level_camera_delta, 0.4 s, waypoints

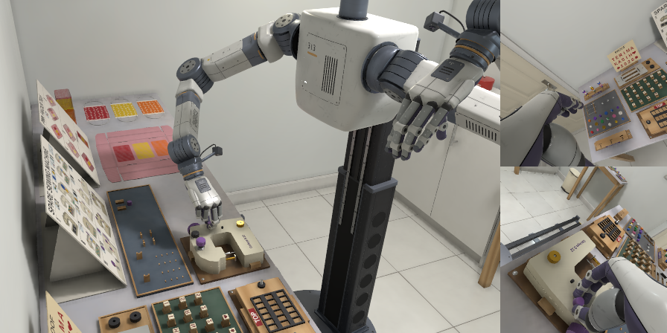R -83 793 1114, 1 100 0, 61 -1 -79, 6, tips 15 35 124, 24 57 125, 6 56 125, -10 43 56, -22 41 51. L 291 324 707, 0 100 0, 85 0 53, 96, tips 15 12 123, 21 -106 124, 4 -106 125, -13 -107 122, -28 -104 102. Base. Camera 859, 2 48 88, 100 -4 0

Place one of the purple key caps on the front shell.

R500510501500500500494t503522492i498489496m499490496r500500500l501499500 L500500500 B500500500
